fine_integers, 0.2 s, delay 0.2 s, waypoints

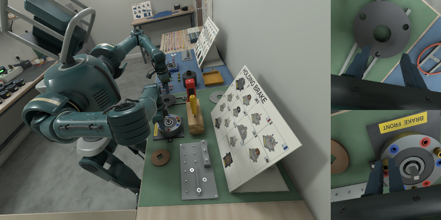R 317 -5 73, -1 0 -100, -11 99 0, 10. L 296 290 88, 0 0 -100, -44 90 0, 53. Base. Camera 526 -527 637, -24 73 -64, 97 14 -20
31736,-472,7319,1741,-31296,28,1042,29589,28998,8773,7166,-30565,-16,5289,0,0,0

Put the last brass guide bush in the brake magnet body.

31701,-505,7007,1774,-31401,-172,2,29566,28989,8689,7166,-30568,-17,5289,52,12,-4
